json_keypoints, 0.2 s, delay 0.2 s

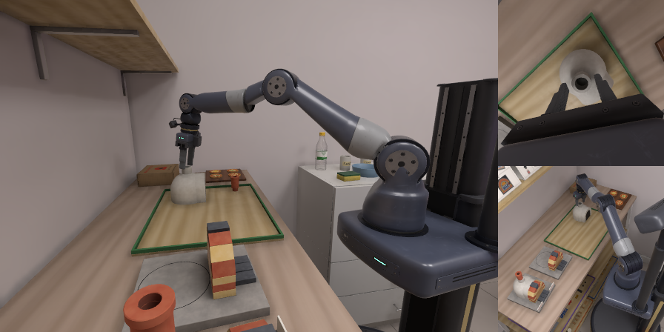R 573 -456 145, 15 -8 -98, -48 -88 0, 52. Base. Camera 592 465 335, -27 -94 -22, -96 28 -1
{"arm": {"points": [555.0, -445.7, 263.3, 590.3, -424.2, 145.0, 555.9, -487.5, 145.2]}, "base": [0.0, 0.0, 0.000]}

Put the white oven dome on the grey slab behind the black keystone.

{"arm": {"points": [554.6, -446.2, 244.5, 589.9, -424.6, 126.2, 555.5, -487.9, 126.3]}, "base": [0.1, -0.1, 0.000]}
